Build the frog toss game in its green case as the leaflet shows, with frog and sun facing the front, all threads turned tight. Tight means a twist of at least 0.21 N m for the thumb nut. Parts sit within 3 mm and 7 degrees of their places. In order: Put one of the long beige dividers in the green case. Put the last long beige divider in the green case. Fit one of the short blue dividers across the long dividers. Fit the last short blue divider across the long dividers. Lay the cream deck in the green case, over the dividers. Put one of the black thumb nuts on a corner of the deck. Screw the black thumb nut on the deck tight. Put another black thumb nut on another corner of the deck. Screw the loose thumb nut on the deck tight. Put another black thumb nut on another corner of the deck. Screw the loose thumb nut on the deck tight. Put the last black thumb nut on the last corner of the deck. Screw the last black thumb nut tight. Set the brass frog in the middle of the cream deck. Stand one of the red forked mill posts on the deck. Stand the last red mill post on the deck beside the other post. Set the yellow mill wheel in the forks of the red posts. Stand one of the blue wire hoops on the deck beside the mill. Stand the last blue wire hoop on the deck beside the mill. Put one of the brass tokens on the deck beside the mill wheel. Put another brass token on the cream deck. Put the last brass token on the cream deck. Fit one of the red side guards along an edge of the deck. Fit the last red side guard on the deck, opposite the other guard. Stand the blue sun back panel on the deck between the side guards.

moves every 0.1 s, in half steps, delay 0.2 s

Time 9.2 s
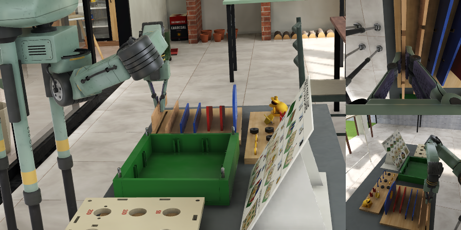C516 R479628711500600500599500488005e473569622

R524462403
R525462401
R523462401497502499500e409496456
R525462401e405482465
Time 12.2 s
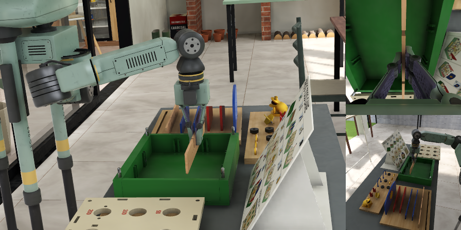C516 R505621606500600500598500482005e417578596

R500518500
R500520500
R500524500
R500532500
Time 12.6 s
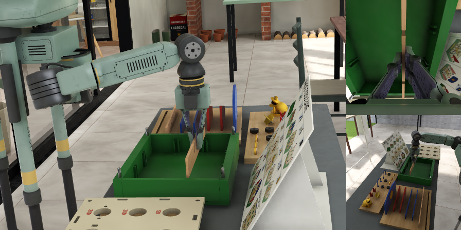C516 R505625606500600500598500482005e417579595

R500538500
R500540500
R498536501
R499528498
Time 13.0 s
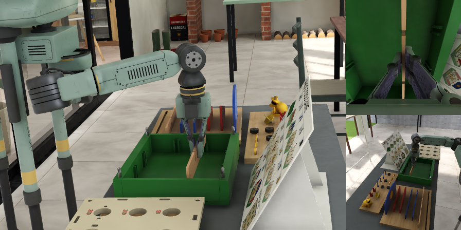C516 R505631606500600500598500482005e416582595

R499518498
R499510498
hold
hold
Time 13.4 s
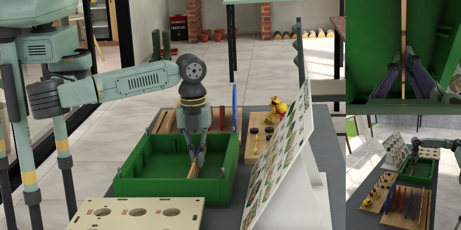C516 R505637606500600500598500482005e416585594

R500504500500500500512
hold
hold
hold
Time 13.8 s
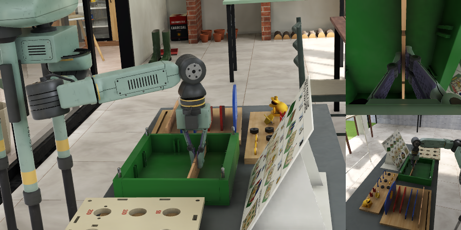C516 R505637606501600500598499482007e416586594

hold
hold
hold
hold
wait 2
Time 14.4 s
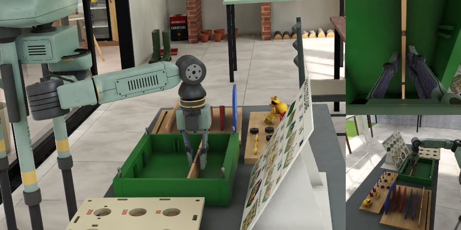C516 R505638606501600500598499482018e416586594

R500478500
R499454503500500500504
R497436521
R494434545
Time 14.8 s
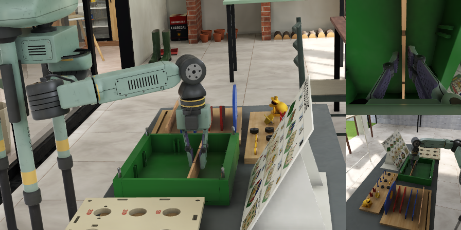C516 R505636606501600500598499482018e416585594

R489454571501498502500
R485478593
R485492606
R483498607500498500500
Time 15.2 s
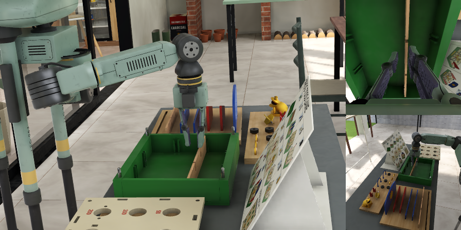C516 R504624614501600500598499482022e416578596

R483498607
R483498607
R485498606
R486498608503498501500
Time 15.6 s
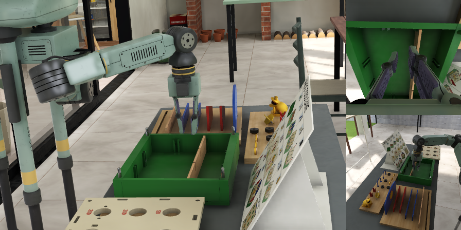C516 R500623636500600499599499484022e420574597

R486498608
R485498606
R483498607
R485498606502498499500e579496523
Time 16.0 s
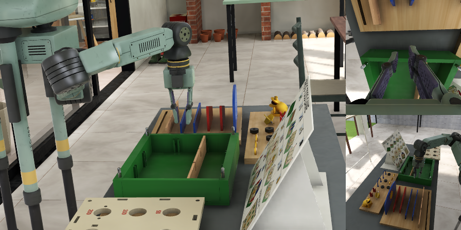C516 R497622659500600499599500484022e429569600

R486498603e586502529
R485500606503498501500e594506536
R485498606e598504545
R484500604e593498554
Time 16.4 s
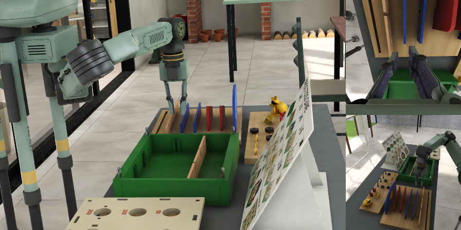C516 R494622681501600499599499485022e445566605

R483508602502498499500e598512561
R484518595e588512563
R492530563501498502500
R496534530
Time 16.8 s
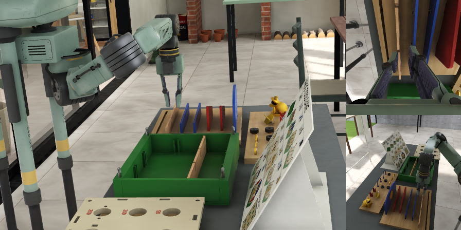C516 R490622703500600499599500486022e466567616

R500522509
R501508502
R500502500502500499500
R499500498
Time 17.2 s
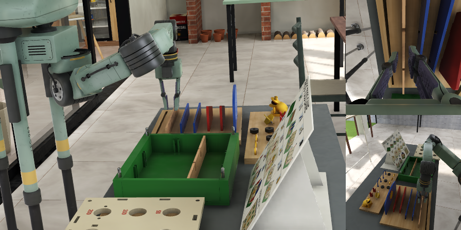C516 R489628712500600499599500487022e474568623

R501502497
R502516499
R500532500
R500540500
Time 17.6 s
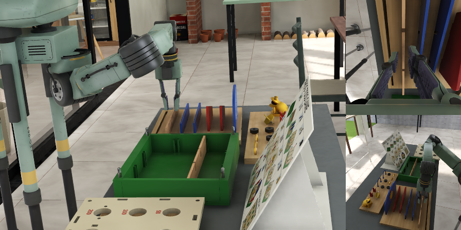C516 R489628712500600500599500487022e474568623

R500542500
R500534500
R500524500
R500512500
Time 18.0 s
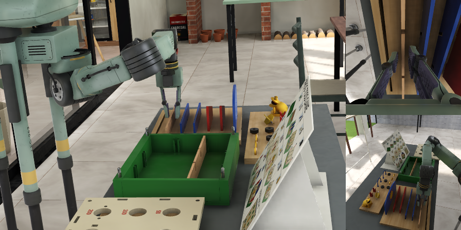C516 R489636712500600500599500487022e475571623

hold
hold
R500500500500500500478
hold
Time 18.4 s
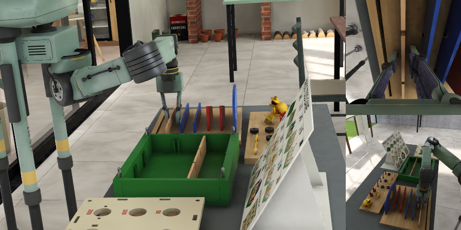C516 R489639712500600500599500487022e476573623

hold
hold
hold
hold
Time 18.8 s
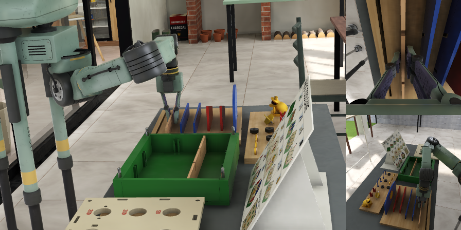C516 R489639712500600500599500487007e476573623

hold
hold
hold
hold
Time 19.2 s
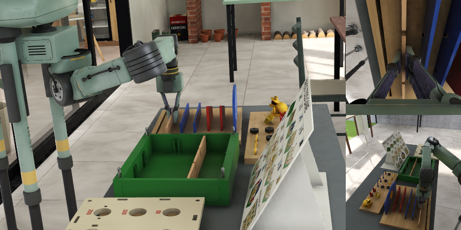C516 R489639712500600500599500487005e476573623

R500482500
R500462500
R500452500
R500454500
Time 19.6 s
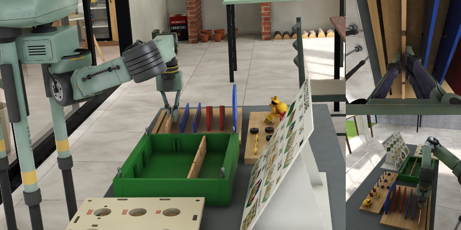C516 R489638712500600500599500487005e476572623

R500470500
hold
hold
hold
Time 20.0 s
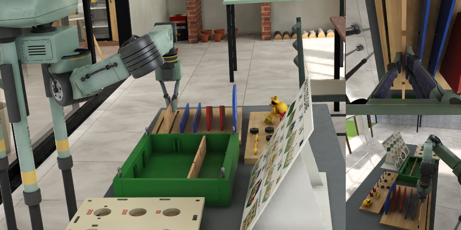C516 R489629712500600500599500487005e474569623

R499480494
R499460483
R498454453500502500500
R497460422
R497474402
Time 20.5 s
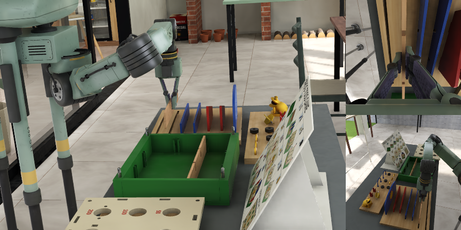C516 R489625710500600500599500487005e472567621

R496486396
R495494394498502501500
R494494391e398524446
R495496392e390508456
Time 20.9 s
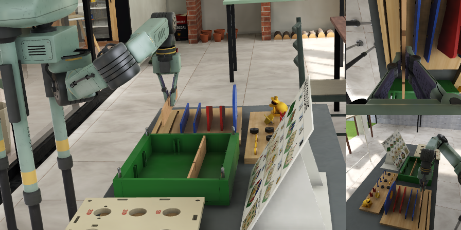C516 R488619692500600501599500486005e456572608

R495494394e387494468
R496496396498502501500e393494479
R496494392e393488487
R495494394e403490494
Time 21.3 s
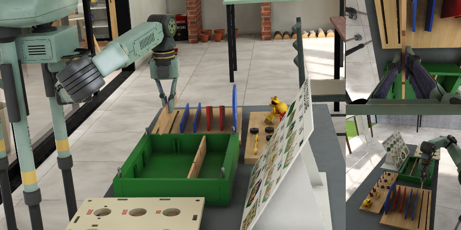C516 R487618669500600501599500485005e434576598

R495494392497502499500e413498498
R495494394e421488505
R497494393e435490508
R497494393500502500500e449506504
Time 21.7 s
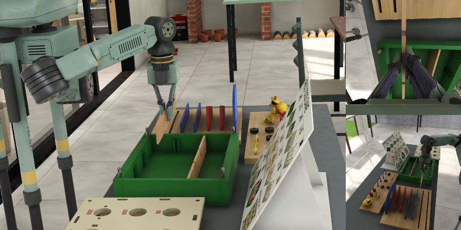C516 R486617647500600501599500484005e413575597

R496496396e457500507
R496504396e457486511
R496512405
R499526436497502499500
